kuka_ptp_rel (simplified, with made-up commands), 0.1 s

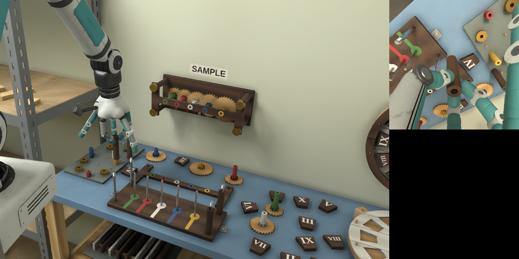R joints 14 18 123 1 33 -1, 508 -111 187, 10 -2 -99, 96 -24 11, 13, tips 0 -13 146, 100 -32 140, 9 12 146, -10 13 145, -89 -29 145. Torso joints 778. Base. Camera -422 -462 688, 90 10 -43, 14 -99 6

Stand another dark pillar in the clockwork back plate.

PTP_REL {A1 1.61, A2 -2.98, A3 2.90, A4 0.26, A5 0.11, A6 -1.82}
GRIP(0.4)
